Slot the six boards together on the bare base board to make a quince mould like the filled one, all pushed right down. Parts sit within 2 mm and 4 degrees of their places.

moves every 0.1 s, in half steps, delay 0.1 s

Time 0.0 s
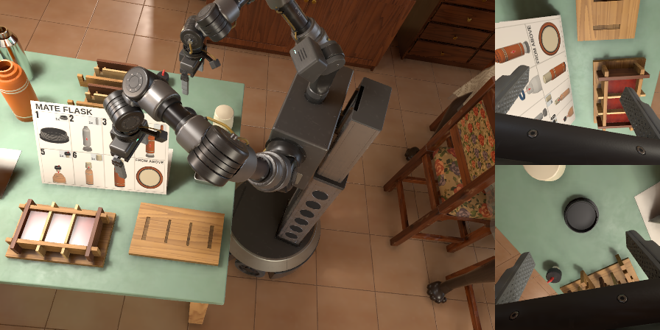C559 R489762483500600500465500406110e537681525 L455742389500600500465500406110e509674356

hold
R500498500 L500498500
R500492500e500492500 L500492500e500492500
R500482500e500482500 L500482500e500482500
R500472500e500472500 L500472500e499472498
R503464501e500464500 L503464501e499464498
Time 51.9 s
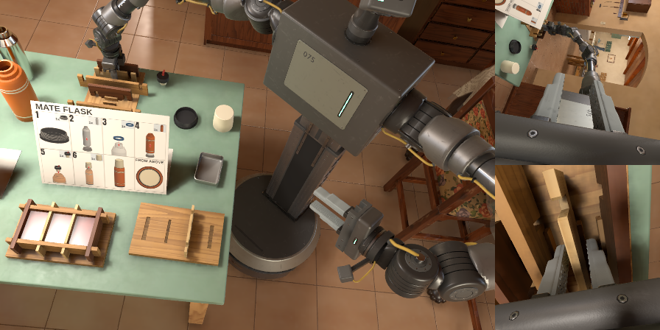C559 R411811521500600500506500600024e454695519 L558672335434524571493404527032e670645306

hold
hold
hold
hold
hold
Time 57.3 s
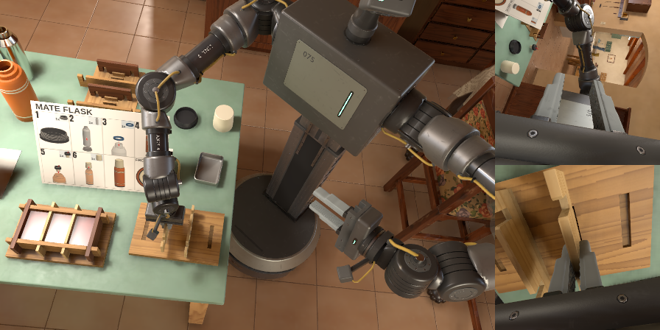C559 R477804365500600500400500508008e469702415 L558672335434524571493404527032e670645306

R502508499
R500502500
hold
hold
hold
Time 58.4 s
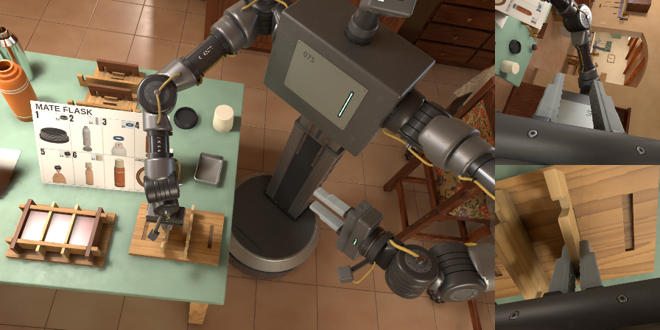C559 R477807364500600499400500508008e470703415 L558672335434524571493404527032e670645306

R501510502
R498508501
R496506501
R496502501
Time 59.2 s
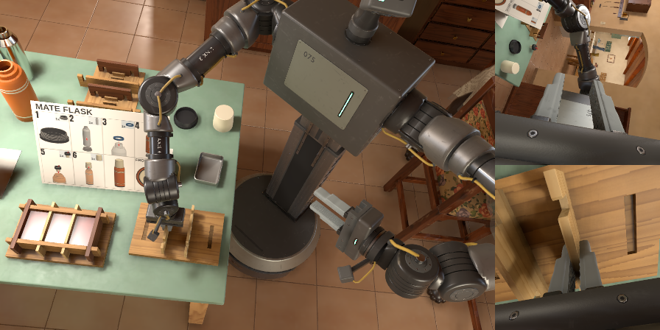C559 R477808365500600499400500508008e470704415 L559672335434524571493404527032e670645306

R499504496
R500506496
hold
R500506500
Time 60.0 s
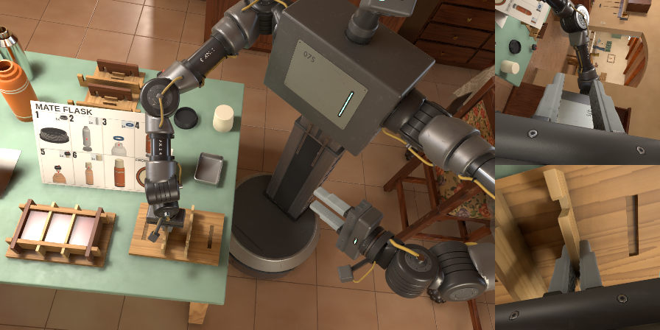C559 R477810365500600500400500509008e471705414 L559671335434524571493404527032e670645306

R498502501
hold
hold
hold
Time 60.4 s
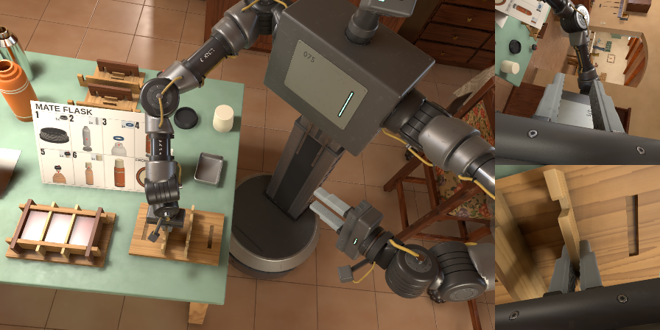C559 R477810365500600500400500508008e471705415 L558672335434524571493404527032e670645306

R500500500
hold
hold
hold
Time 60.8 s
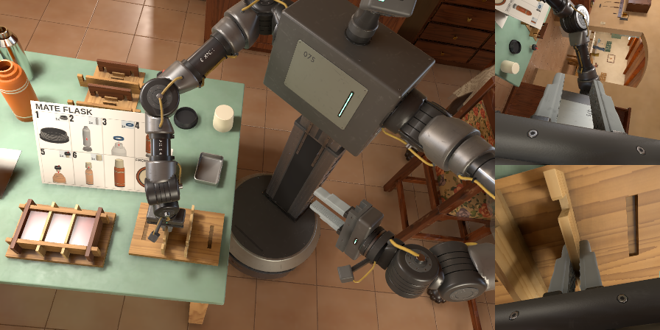C559 R477810365500600500400500508008e471705414 L558672335434524571493404527032e670645306

R500500500500500500516
hold
hold
hold
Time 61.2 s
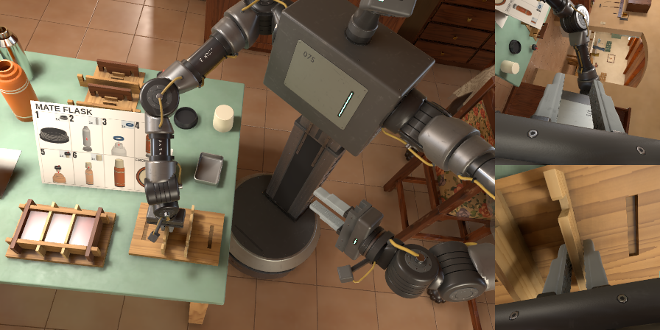C559 R477810364500600500400500508023e471705414 L558672335434524571493404527032e670645306

R500498500
R501476502
R499446503
R492420507
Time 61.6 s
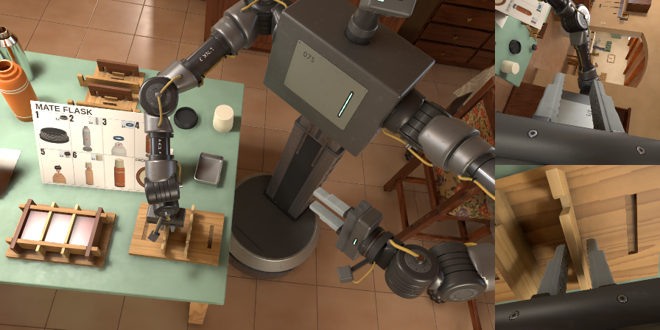C559 R477805365500600499400500508024e469702415 L558672335434524571493404527032e670645306

R483408519500502500500
R468410540499508498500
R451420558497516499504
R437430572495522498500
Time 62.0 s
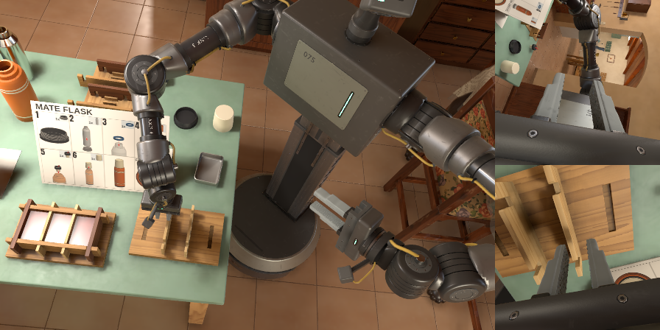C559 R473790369500600499401500512024e462694420 L559672335434524571493404526032e670645306

R433436578492526496500
R432438581492530496500
R436440581492532496500
R438438580492532496500
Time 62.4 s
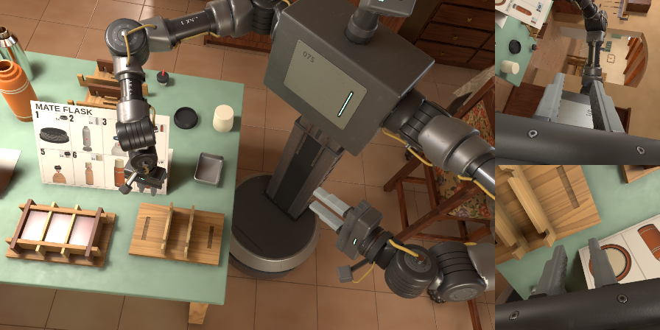C559 R460778384500600493404502529028e449686440 L558672335434524571493404527032e670645306

R440436580490534495500
R440434580490534495500e476462622
R443434583489536493500e485462621 Le500500500
R446436584491536493500
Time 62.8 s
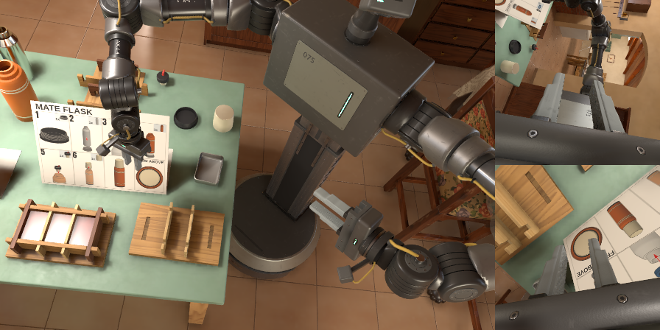C559 R447764402501599485415509552028e442677469 L558672335434524571493404526032e671646306

R446434584491538493500
R447440588491538493500
R448442590491540493500
R447452594493540492500
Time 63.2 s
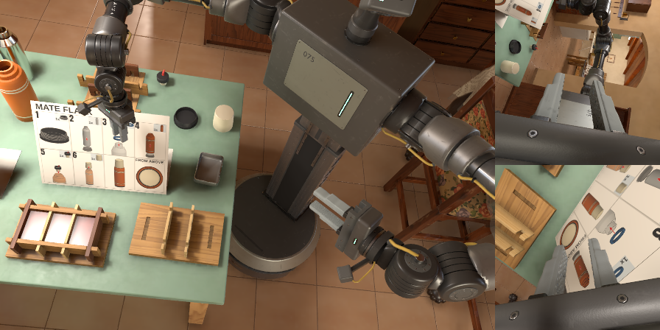C559 R438753416501598479430516569028e442673487 L558672335434524571493404527032e670645306

R449462598495538491500
R448480602495536491500
R449496604497536491500
R451520605500538489500
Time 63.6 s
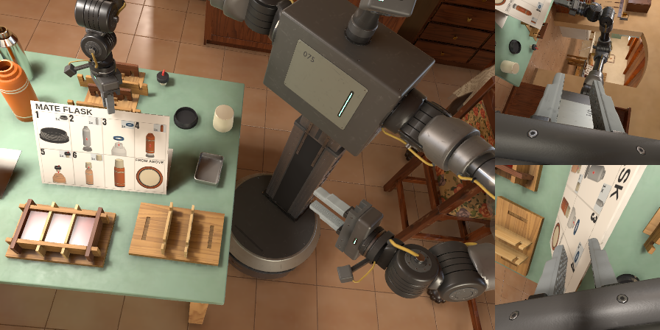C559 R428746436501597475451522584028e447672507 L558672335434524571493404527032e670645306

R452536603503538490500
R456554599505536492500
R459566596509534495500
R463576590515532494500
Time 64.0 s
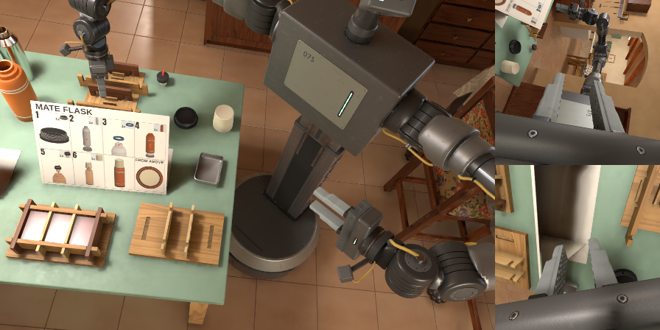C559 R418756457501597477477523595028e453676521 L558672335434524571493404527032e670645306

R466582587520530497500
R469586578525528497500e485512478
R473590572527526499500
R475586560523522500500
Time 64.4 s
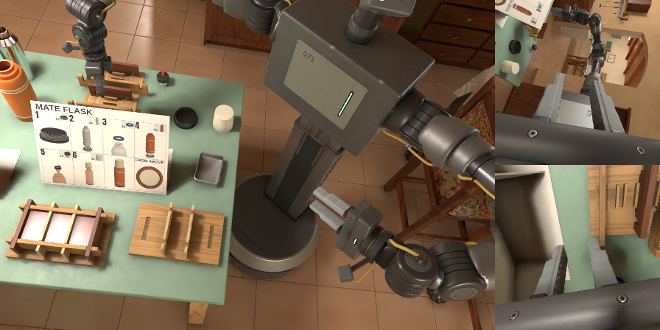C559 R413770472501599489494511599028e453678520 L558672335434524571493404527032e670645306

R483580547517518500500
R489562529509512501500
R496548518505508502500
R497530510
